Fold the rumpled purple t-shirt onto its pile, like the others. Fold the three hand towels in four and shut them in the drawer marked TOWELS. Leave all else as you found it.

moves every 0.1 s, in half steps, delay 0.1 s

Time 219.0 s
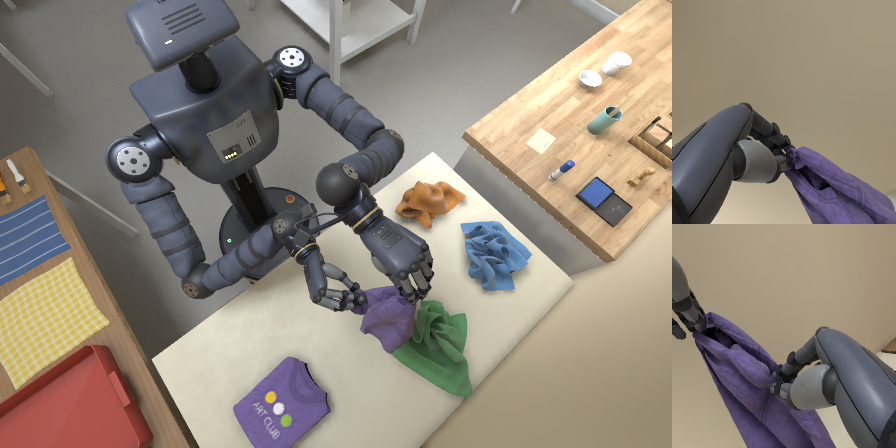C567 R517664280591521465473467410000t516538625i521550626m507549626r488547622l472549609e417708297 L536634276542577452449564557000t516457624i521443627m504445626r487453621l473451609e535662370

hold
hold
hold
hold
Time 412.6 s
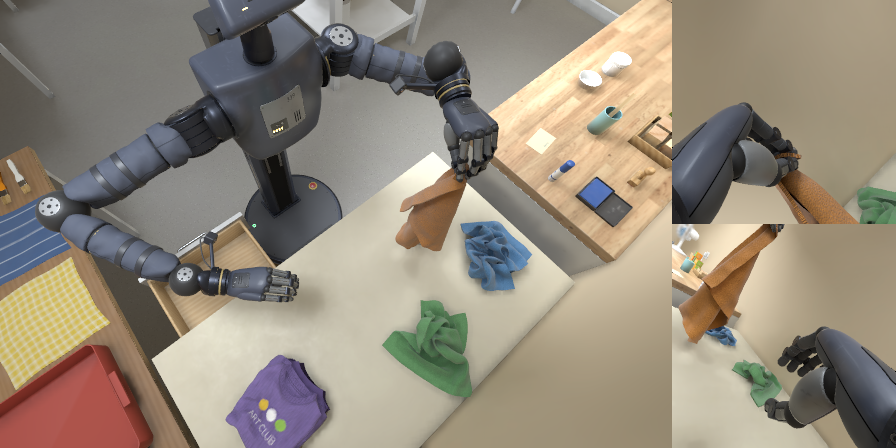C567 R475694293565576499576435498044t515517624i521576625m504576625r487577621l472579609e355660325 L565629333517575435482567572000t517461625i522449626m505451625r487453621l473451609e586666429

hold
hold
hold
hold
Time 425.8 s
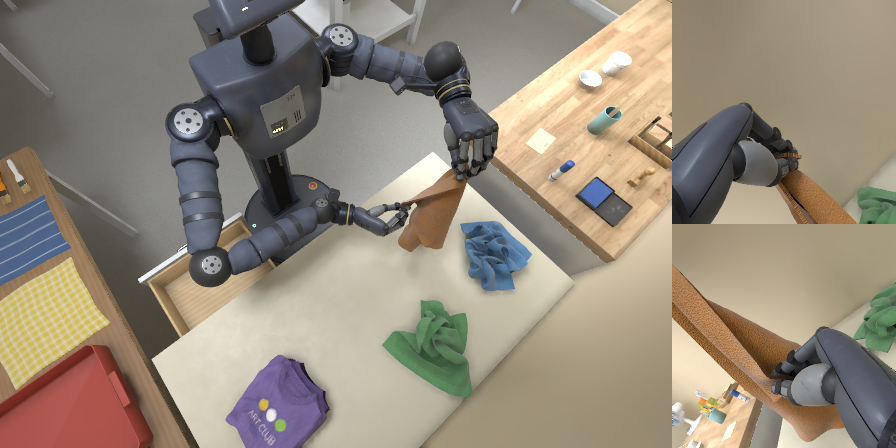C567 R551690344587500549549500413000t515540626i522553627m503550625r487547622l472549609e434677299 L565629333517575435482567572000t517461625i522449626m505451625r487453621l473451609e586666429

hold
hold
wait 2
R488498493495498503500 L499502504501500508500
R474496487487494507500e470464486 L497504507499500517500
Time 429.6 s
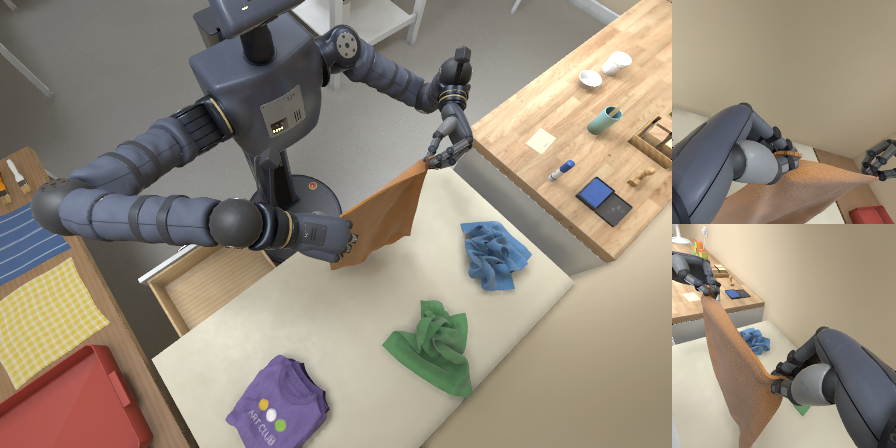C567 R507640308527589536595482473000t515540626i522553627m503549625r487547622l472549609e394619308 L556640348431526432430500572000t518460625i522448626m503454624r487453621l473451609e579695444

hold
hold
hold
hold
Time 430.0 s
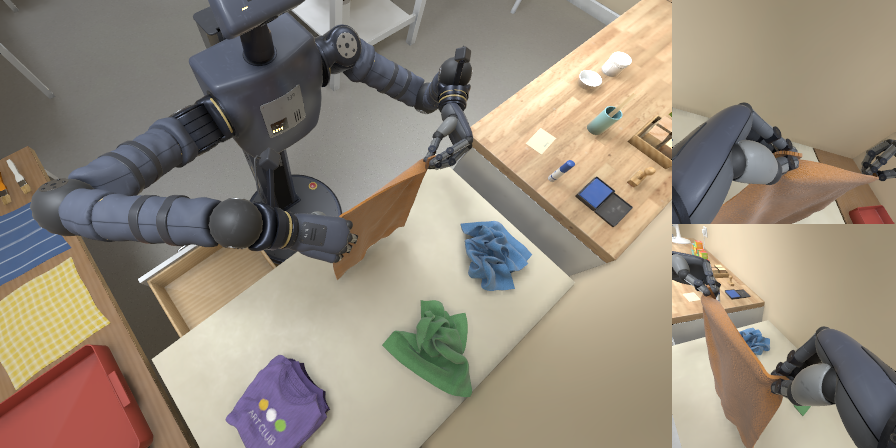C567 R507640308527589536595482473000t515540626i522553627m503549625r487547622l472549609e394619308 L556640348431526432430500572000t518460625i522448626m503454624r487453621l473451609e579695444

hold
hold
hold
hold
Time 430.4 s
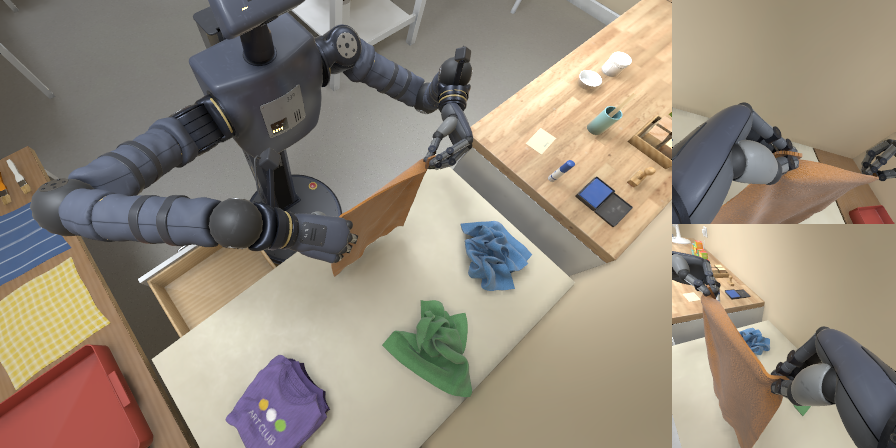C567 R507640308527589536595482473000t515540626i522553627m503549625r487547622l472549609e394619308 L556640348431526432430500572000t518460625i522448626m503454624r487453621l473451609e579695444

hold
hold
hold
hold
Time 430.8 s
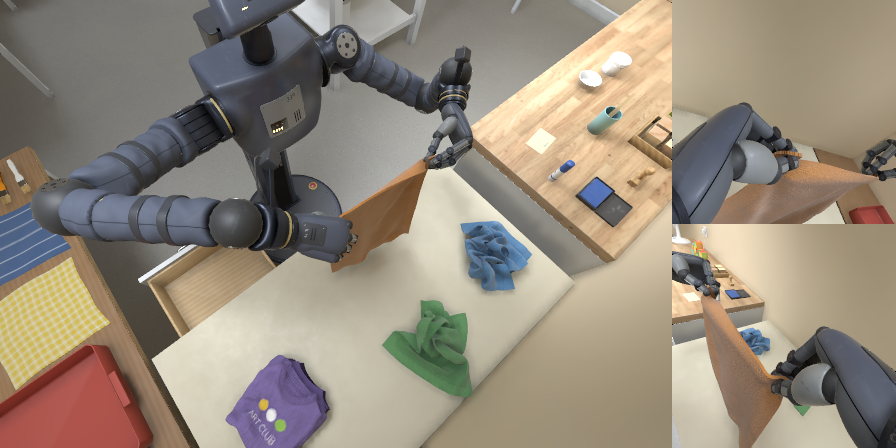C567 R507640308527589536595482473000t515540626i522553627m503549625r487547622l472549609e394619308 L556640348431526432430500572000t518460625i522448626m503454624r487453621l473451609e579695444

hold
hold
hold
hold
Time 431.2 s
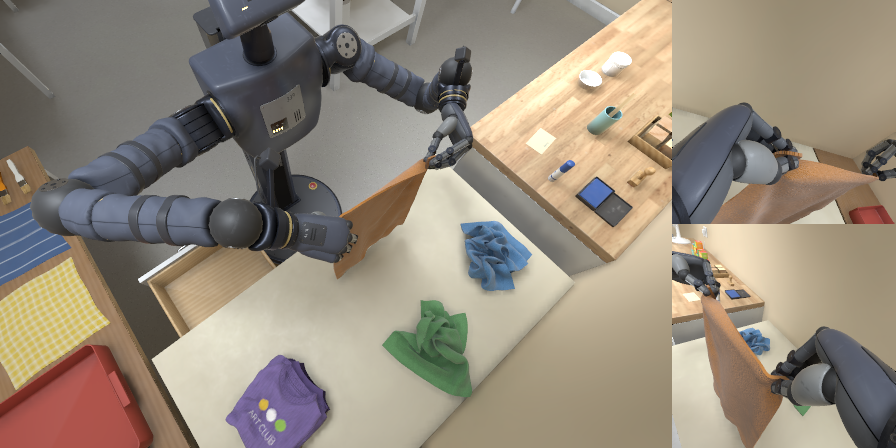C567 R507640308527589536595482473000t515540626i522553627m503549625r487547622l472549609e394619308 L556640348431526432430500572000t518460625i522448626m503454624r487453621l473451609e579695444

hold
hold
hold
hold
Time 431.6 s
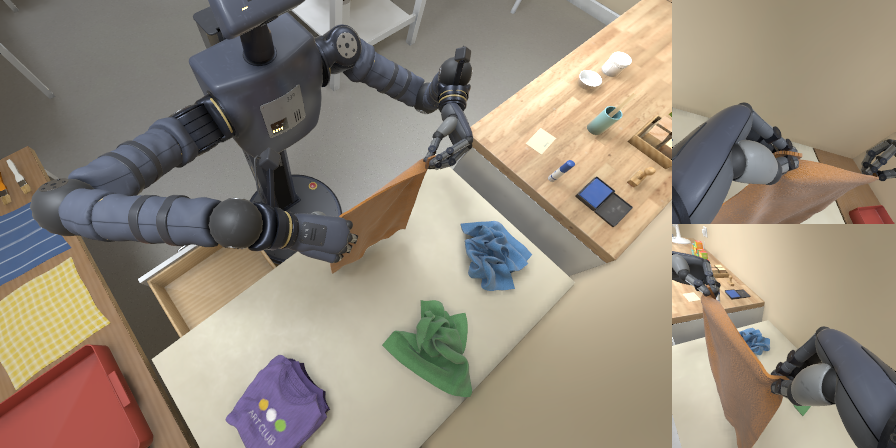C567 R507640308527589536595482473000t515540626i522553627m503549625r487547622l472549609e394619308 L556640348431526432430500572000t518460625i522448626m503454624r487453621l473451609e579695444

hold
hold
hold
hold
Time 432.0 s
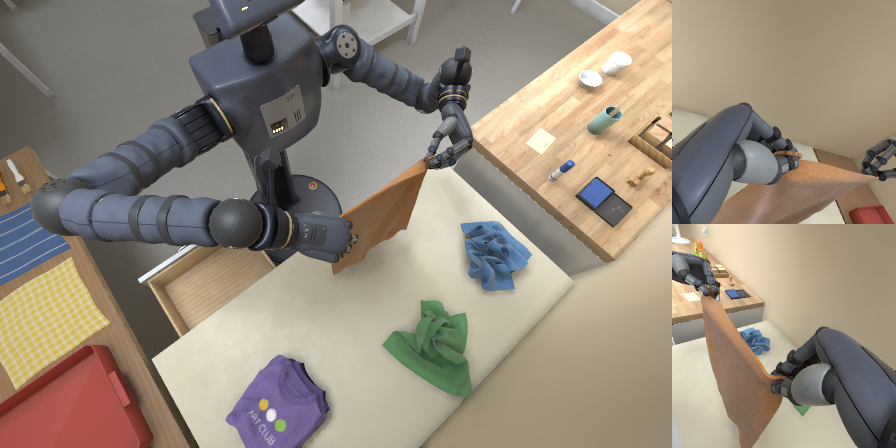C567 R507640308527589536595482473000t515540626i522553627m503549625r487547622l472549609e394619308 L556640348431526432430500572000t518460625i522448626m503454624r487453621l473451609e579695444

hold
hold
hold
hold
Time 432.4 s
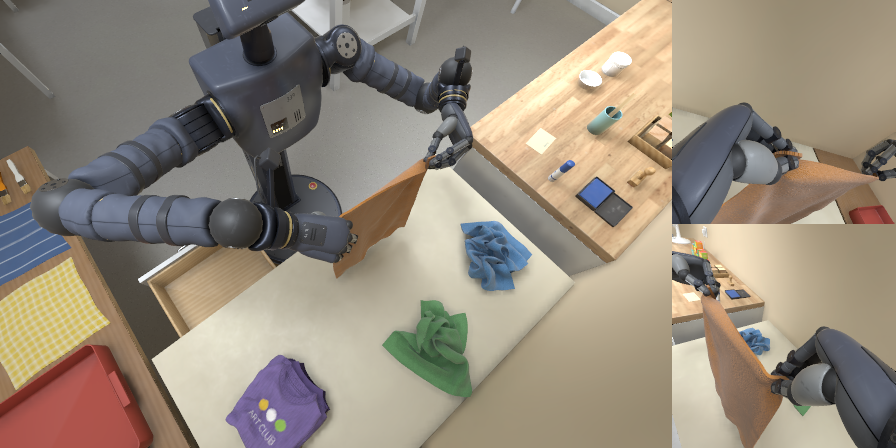C567 R507640308527589536595482473000t515540626i522553627m503549625r487547622l472549609e394619308 L556640348431526432430500572000t518460625i522448626m503454624r487453621l473451609e579695444

hold
hold
hold
hold
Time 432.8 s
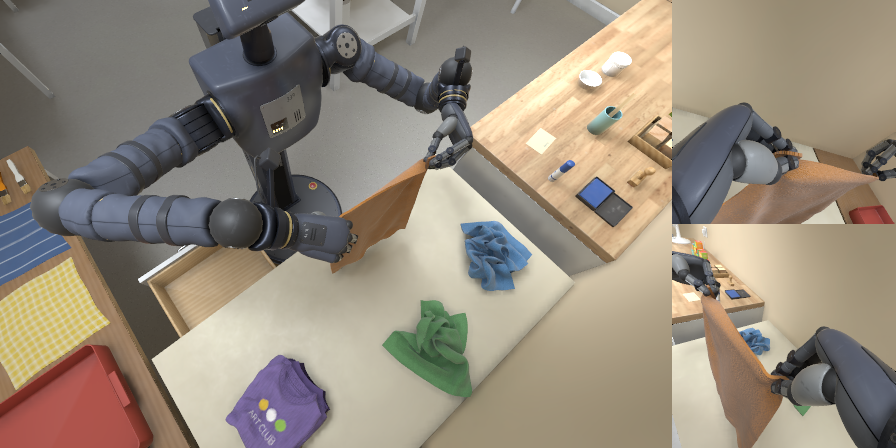C567 R507640308527589536595482473000t515540626i522553627m503549625r487547622l472549609e394619308 L556640348431526432430500572000t518460625i522448626m503454624r487453621l473451609e579695444

hold
hold
hold
hold
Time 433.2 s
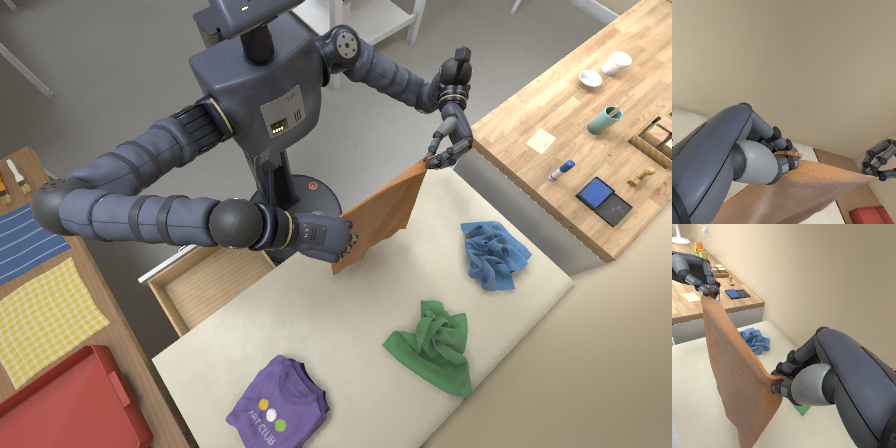C567 R507640308527589536595482473000t515540626i522553627m503549625r487547622l472549609e394619308 L556640348431526432430500572000t518460625i522448626m503454624r487453621l473451609e579695444

hold
hold
hold
B495500500
B484500501
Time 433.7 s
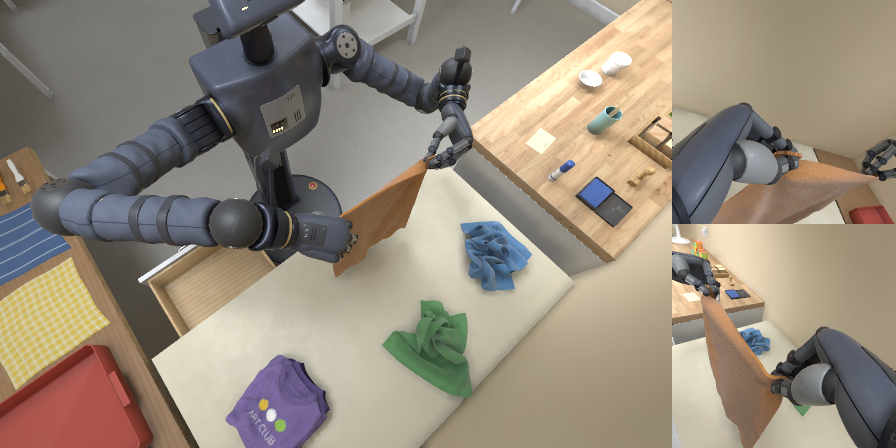C567 R507640308527589536595482473000t515540626i522553627m503549625r487547622l472549609e394619308 L556640348431526432430500572000t518460625i522448626m503454624r487453621l473451609e579695444

B468500501
B455500501
B446500501
B443500502
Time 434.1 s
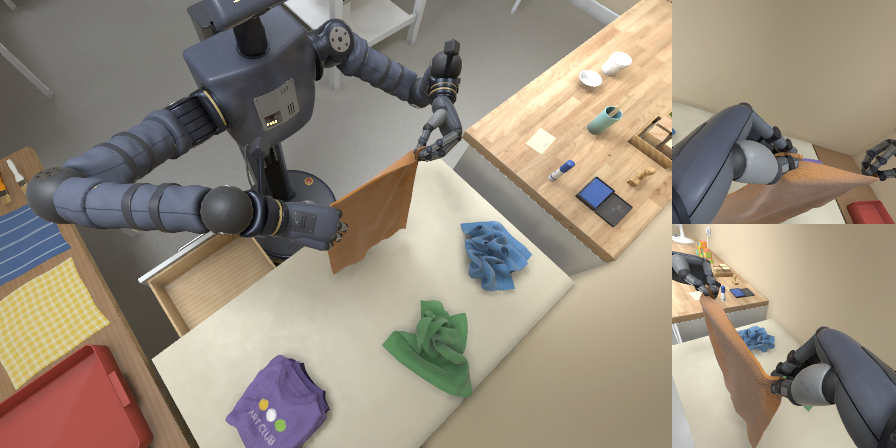C567 R501641317526589537595483473000t515540626i522553627m503549625r487547622l472549609e387619317 L549641356431526433430499572000t518460625i522448626m503454624r487453621l473451609e571695454

R497498500 B446500502
B454500502
B466500501
B481500501
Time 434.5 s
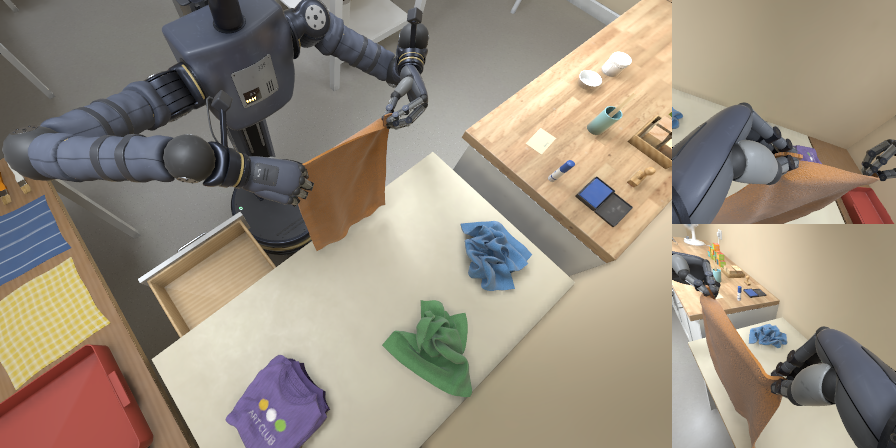C567 R485639337527589536595482474000t515540626i522553627m503549625r487547622l472549609e372619335 L534640377431526432430500571000t518460625i522448626m503454624r487453621l473451609e557695472

hold
hold
hold
hold
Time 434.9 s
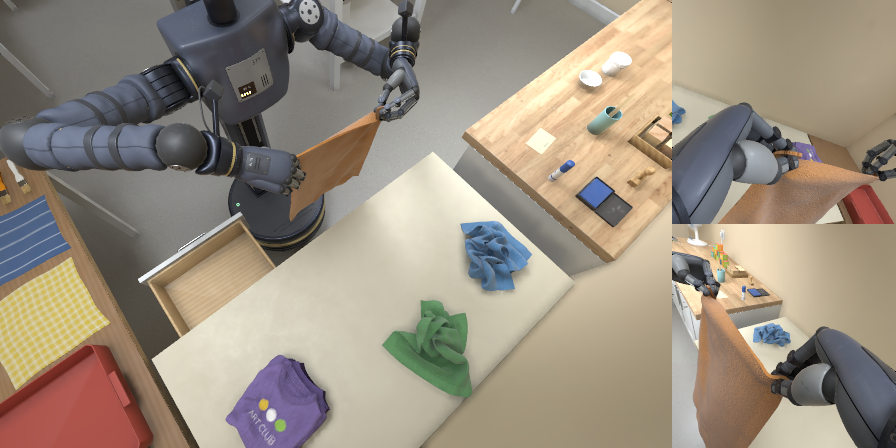C567 R483640340527589536595482474000t515540626i522553627m503549625r487547622l472549609e370619339 L531640380432526432429500571000t518460625i522448626m503454624r487453621l473451609e554695476

hold
hold
hold
hold
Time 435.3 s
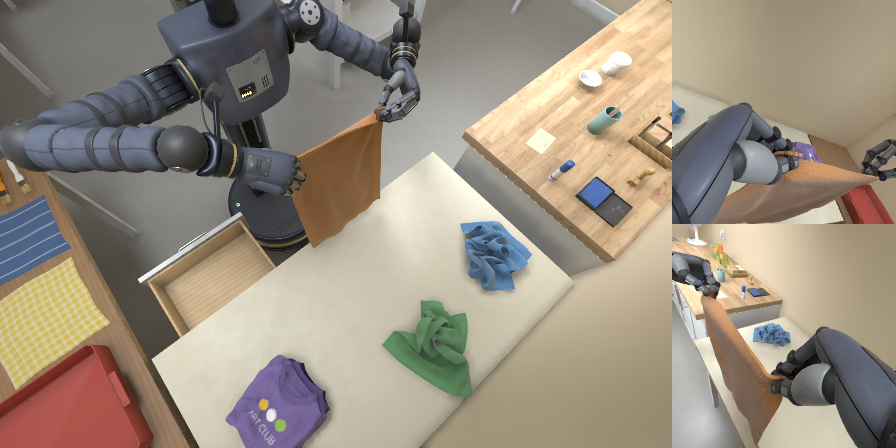C567 R483640340527589536595482474000t515540626i522553627m503549625r487547622l472549609e370619338 L531640380431526432430500571000t518460625i522448626m503454624r487453621l473451609e554695476

hold
hold
hold
hold
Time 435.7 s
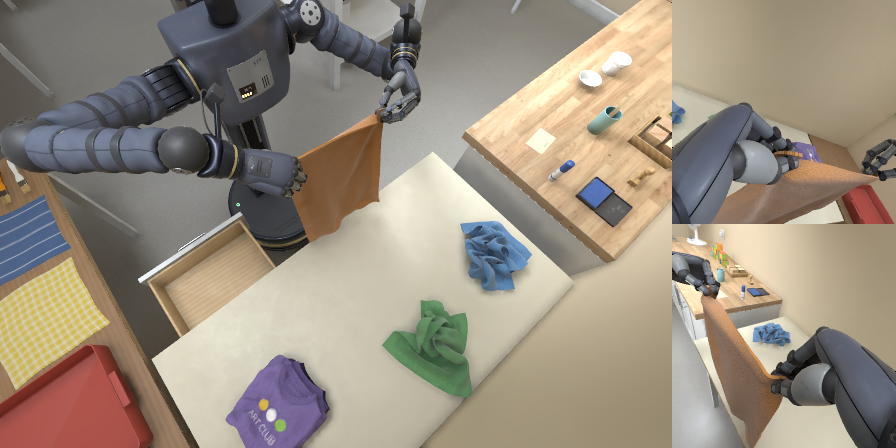C567 R483640340527589536595482474000t515540626i522553627m503549625r487547622l472549609e370619338 L531640380431526432430500571000t518460625i522448626m503454624r487453621l473451609e554695476

hold
hold
hold
hold
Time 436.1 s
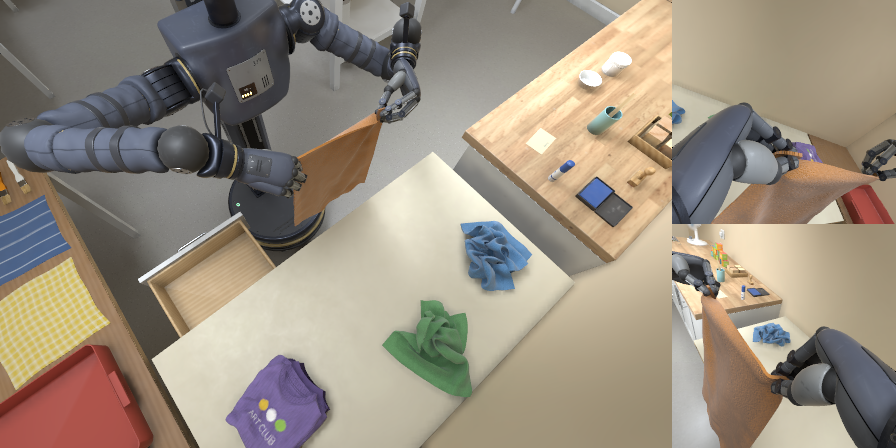C567 R483640340527589536595482474000t515540626i522553627m503549625r487547622l472549609e370619338 L531640380431526432430500571000t518460625i522448626m503454624r487453621l473451609e554695476

hold
hold
R500500500 L500500500
hold
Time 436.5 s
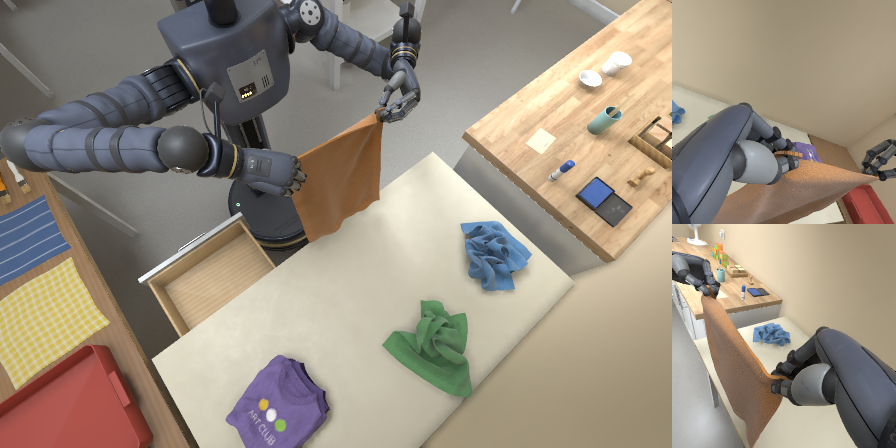C567 R483640340527589536595482474000t515540626i522553627m503549625r487547622l472549609e370619338 L531640380431526432430500571000t518460625i522448626m503454624r487453621l473451609e554695476

hold
hold
hold
hold
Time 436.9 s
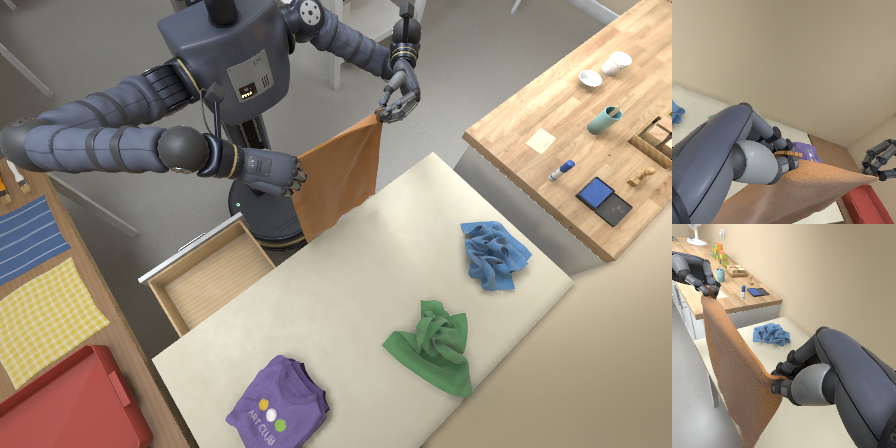C567 R483640340527589536595482474000t515540626i522553627m503549625r487547622l472549609e370619338 L531640380431526432430500571000t518460625i522448626m503454624r487453621l473451609e554695476

hold
hold
hold
hold
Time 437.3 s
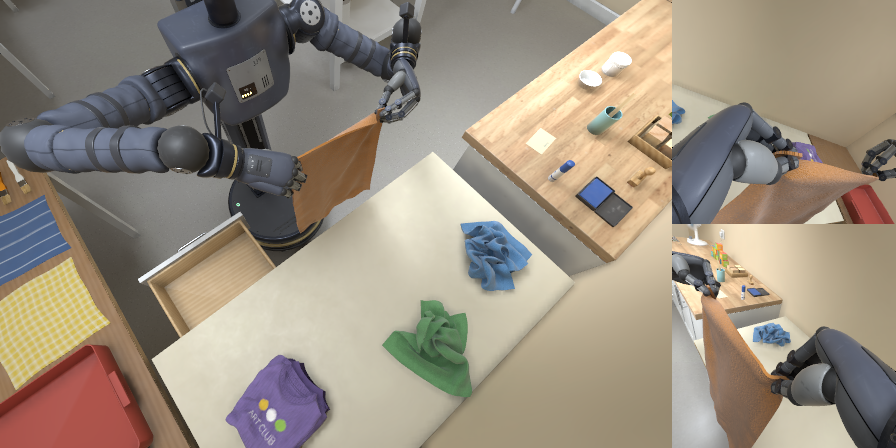C567 R483640340527589536595482474000t515540626i522553627m503549625r487547622l472549609e370619338 L531640380431526432430500571000t518460625i522448626m503454624r487453621l473451609e554695476

hold
hold
hold
hold
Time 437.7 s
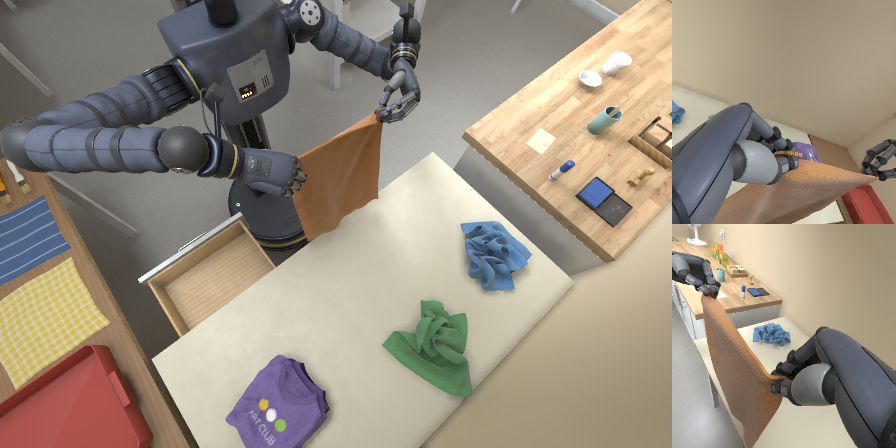C567 R483640340527589536595482474000t515540626i522553627m503549625r487547622l472549609e370619338 L531640380431526432430500571000t518460625i522448626m503454624r487453621l473451609e554695476

hold
hold
hold
hold
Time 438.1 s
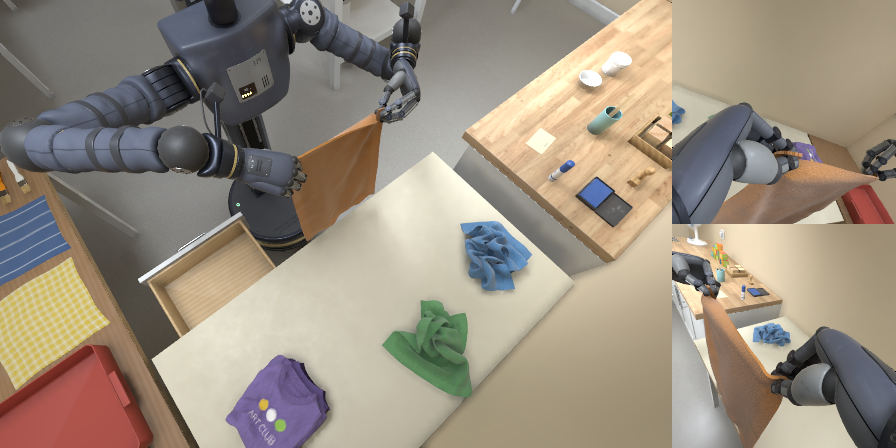C567 R483640340527589536595482474000t515540626i522553627m503549625r487547622l472549609e370619338 L531640380431526432430500571000t518460625i522448626m503454624r487453621l473451609e554695476

hold
hold
hold
R491502508 L492502509499502502500
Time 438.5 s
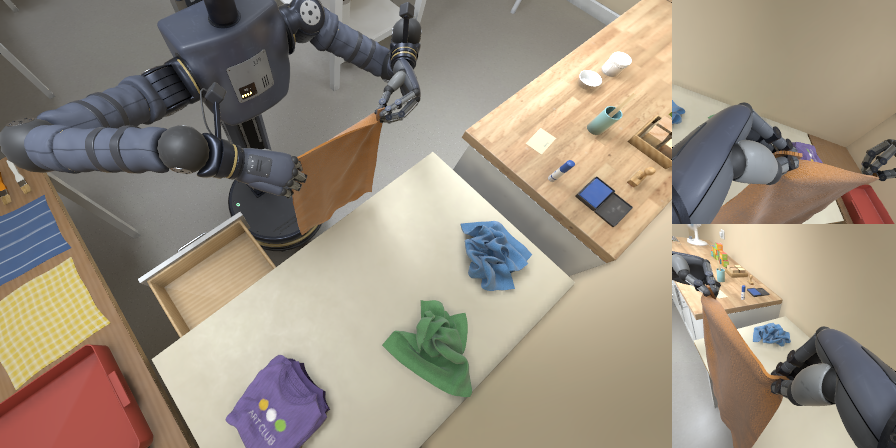C567 R483640340527589536595482474000t515540626i522553627m503549625r487547622l472549609e370619338 L531640380431526432430500571000t518460625i522448626m503454624r487453621l473451609e554695476

R480506518 L485506519496504505500
R471512526 L479514529494506508500
R467520527 L476522529492510509500
R478532518 L484534520495508506500
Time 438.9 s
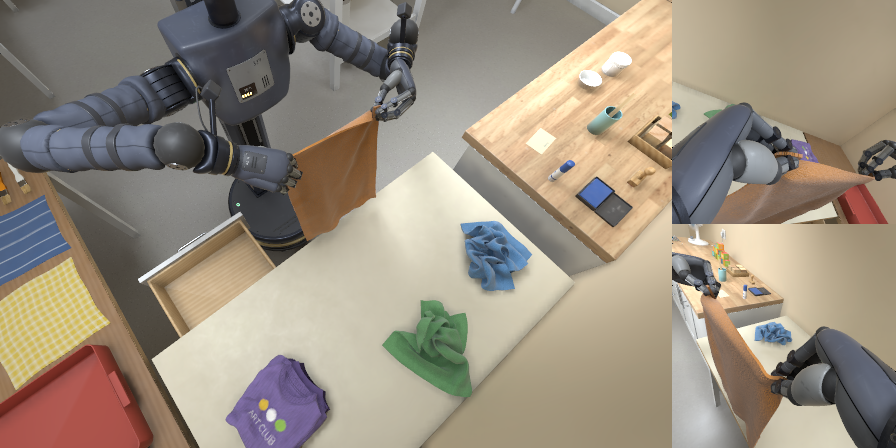C567 R480642343527589536595482474000t515540626i522554627m503549625r487547622l472549609e366620339 L528642383429522433431500573000t518460625i522448626m503454624r487453621l473451609e552699479

R493544505 L496546507497504503500
R501552498e494512498 L502552501
R501552498 L503552500
R500550500500502500500 L502548501
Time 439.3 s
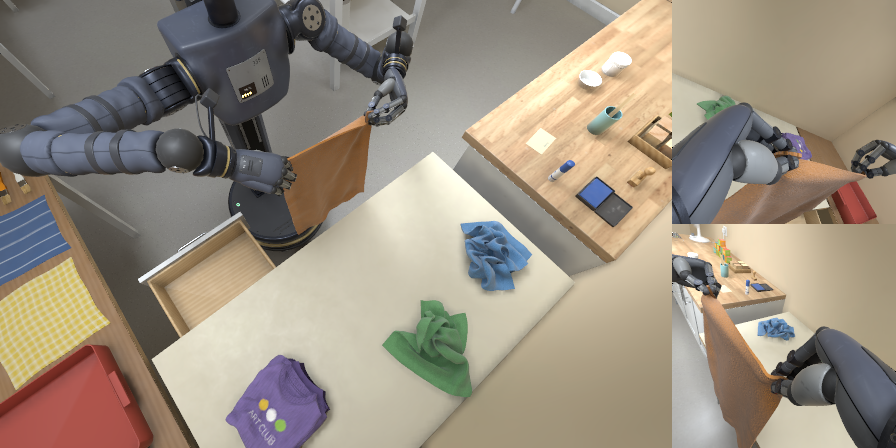C567 R477650345527589536595482474000t515540626i522554627m503549625r487547622l472549609e362624339 L526651386426518435434499575000t518460625i522448626m503454624r487453621l473451609e546707485

R498548499 L500548500
R506544489499502502500 L508544491
R515538479497504500500 L518538481500500500500
R525528469497506500500 L527528470
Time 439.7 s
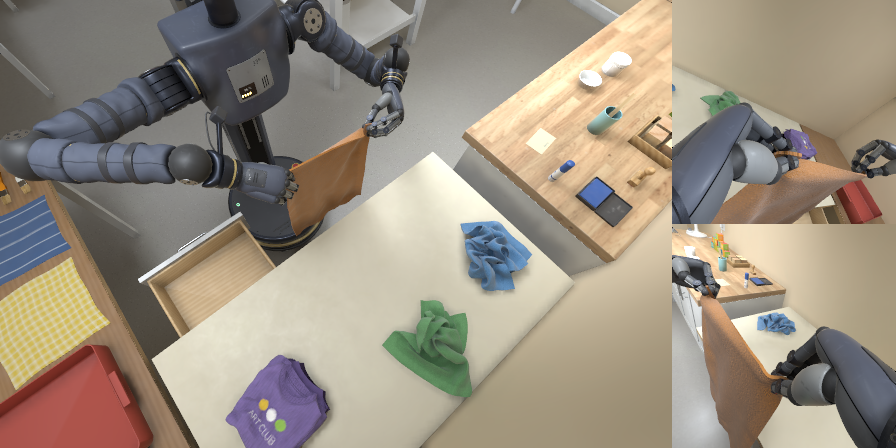C567 R478662344527590535594483472000t515540626i522554627m503549625r487547622l472549609e363627337 L527662384426518435434500575000t518460625i522448626m503454624r487453621l473451609e540713489

R529520464e529492490 L529520464
R530514463499504502500 L530514463
R530512460497504500500 L532512464
R530510460497504500500 L532510464
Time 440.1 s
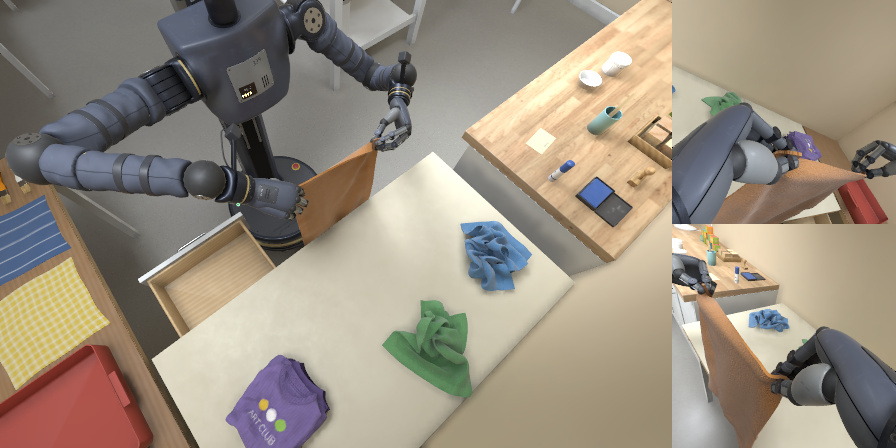C567 R483666338527590534594483469000t515540626i522554627m503549625r487547622l472549609e368626336 L532666378426517435434500575000t518460625i522448626m503454624r487453621l473451609e540714486

R532508461 L532508461
R532508461497502500500 L532508461
R532510461497504500500e535498492 L533510463
R530510463e533498494 L532510464
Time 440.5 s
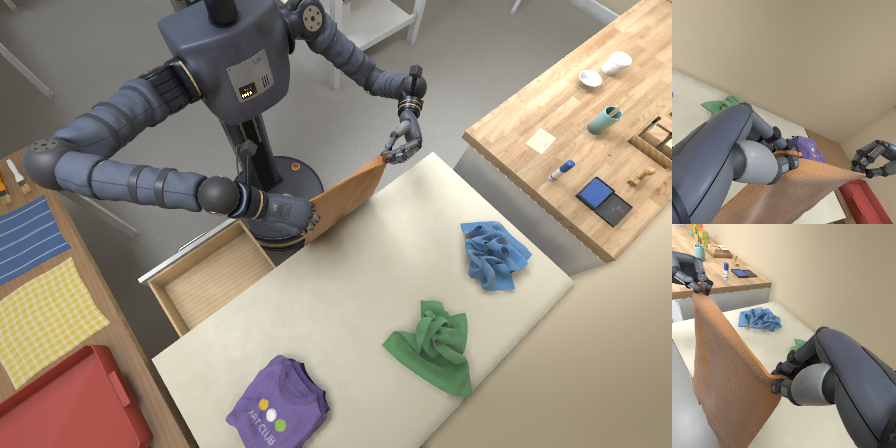C567 R490668329528591532593483468000t515540626i522554627m503549625r487547622l472549609e375627333 L539668369426517435434500575000t518460625i522448626m503454624r487453621l473451609e541713479

R529512464498504499500 L532512464
R528514463497504500500 L532514464
R528516463497504500500 L530516463
R529516464497504497500 L529518464
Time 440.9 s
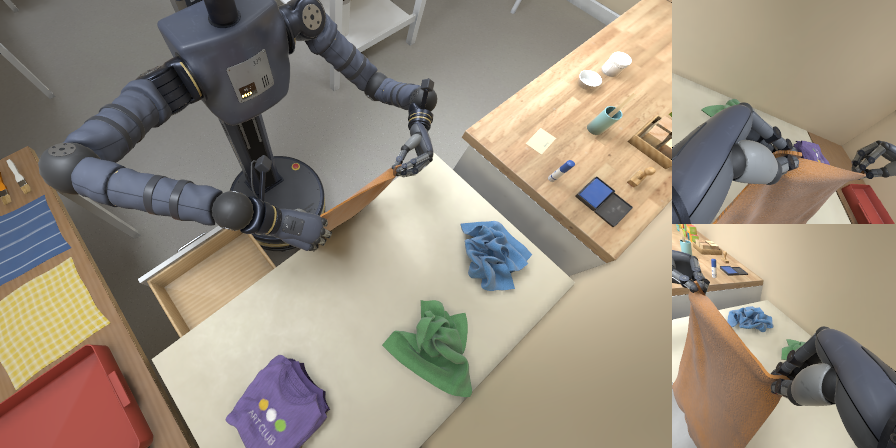C567 R497671321528591530592483465000t515540626i522554627m503549625r487547622l472549609e383627331 L546671361426517435434500576000t518460625i522448626m503454624r487453621l473451609e542711471

R529518464497506495500 L529518464
R526520465 L529520467
R526520465497504497500 L528520466
R528522466495506496500e532510495 L528522466
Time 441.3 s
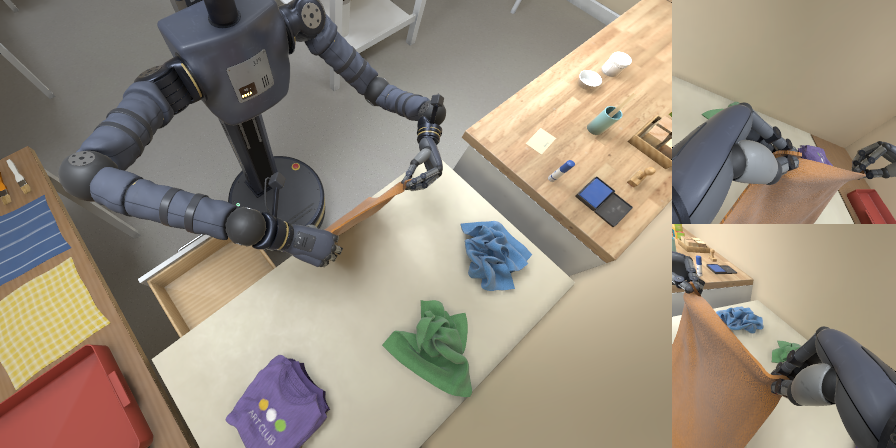C567 R503675313531591527591480463000t515540626i522554627m503549625r487547622l472549609e389631329 L552675353426517436434500576000t518460625i522448626m503454624r487453621l473451609e542710465

R528522466495506496500e531510497 L529522467
R527522468497504497500e529518496 L529522467
R525522466497504497500e529520496 L528522466
R524522468497504497500 L525522469
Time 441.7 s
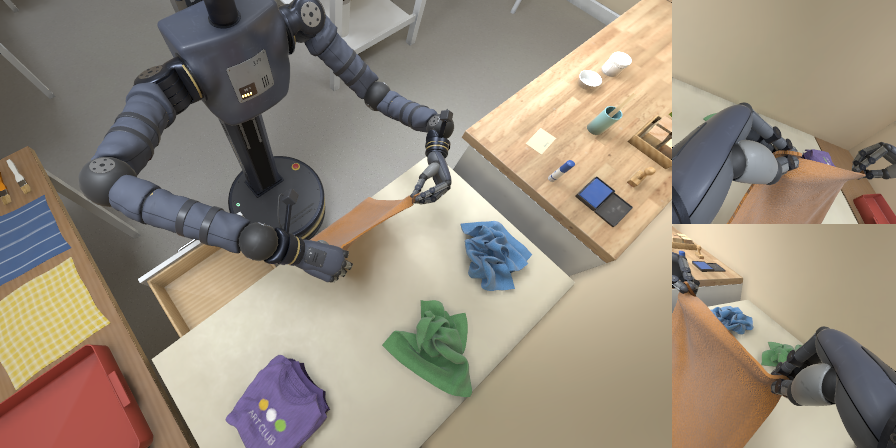C567 R509680306534591523589477460000t515540626i522554627m503549625r487547622l472549609e396634328 L559680346426517435434500576000t518460625i522448626m503454624r487453621l473451609e541708457

R521520471498504496500 L522522474
R516514480498504496500 L518514481
R511510486497504497500 L513510487
R505504494 L508504494
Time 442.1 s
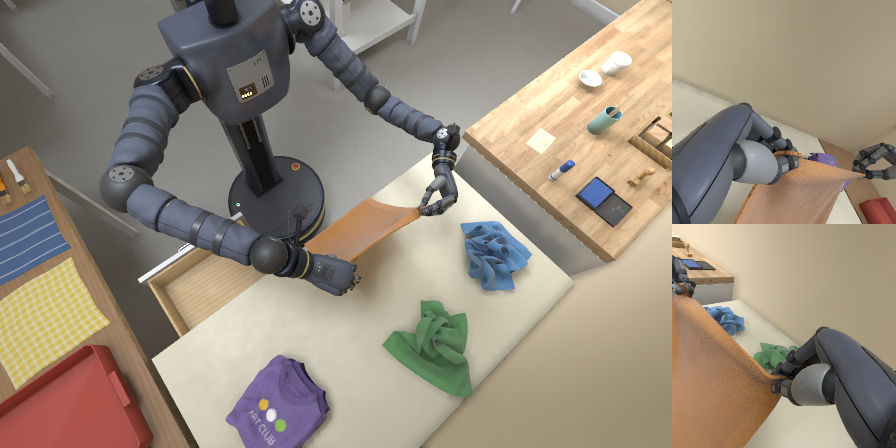C567 R515684299537591521587474458000t515540626i522554627m503549625r487547622l472549609e402639328 L564685339426517435434500576000t518460625i522448626m503454624r487453621l473451609e541706450

hold
hold
hold
hold
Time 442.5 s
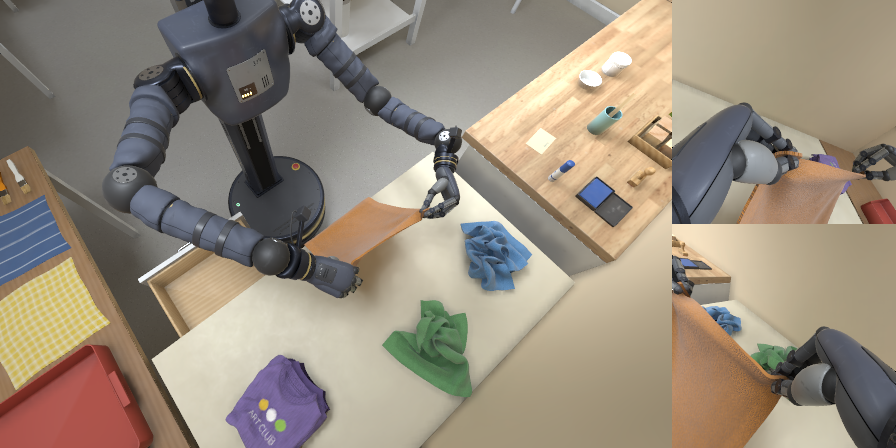C567 R515685298537591520587474458000t515540626i522554627m503549625r487547622l472549609e403639328 L564685339426517435434500575000t518460625i522448626m503454624r487453621l473451609e541705450

hold
hold
hold
hold
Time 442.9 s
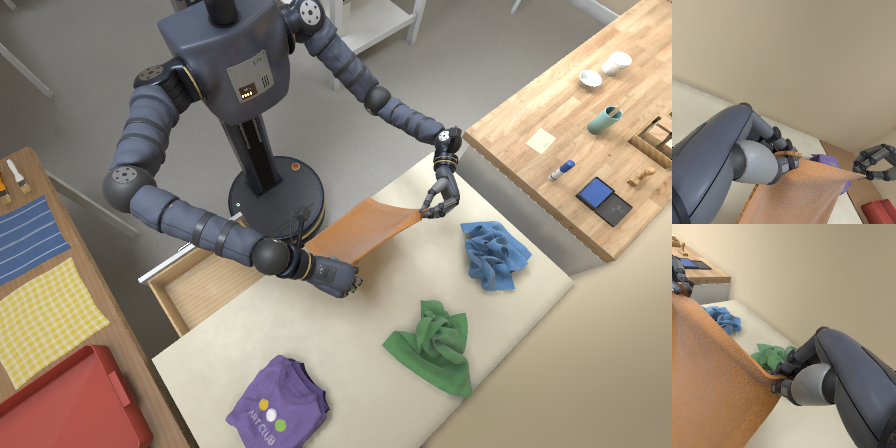C567 R515685298537591520587474458000t515540626i522554627m503549625r487547622l472549609e402639328 L564685339426517435434500575000t518460625i522448626m503454624r487453621l473451609e541705450

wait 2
R504504495 L504504495
R509508489 L509508489
R513514485498498499500 L513514485
R514518480 L515516481
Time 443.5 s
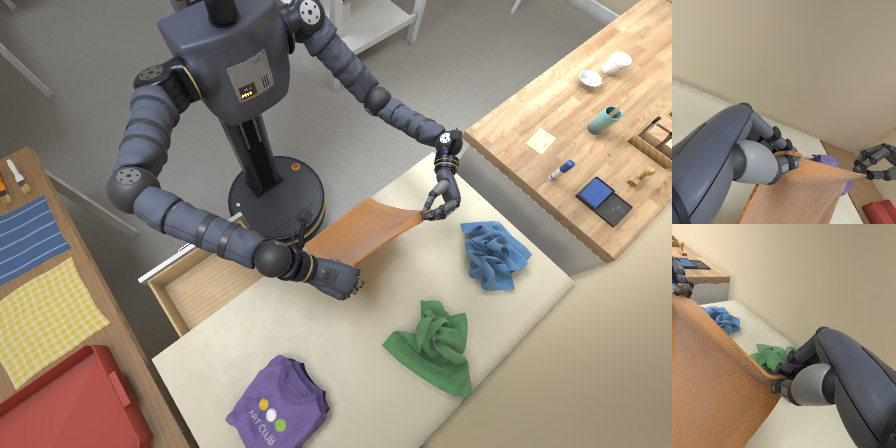C567 R516686297537591520587474458000t515540626i522554627m503549625r487547622l472549609e404641328 L566687337426517435434500575000t518460625i522448626m503454624r487453621l473451609e540705449

R515518479500500497500 L516516480
R516516480 L518516481
R516516480 L518516481
R516516480498500499500 L518518481
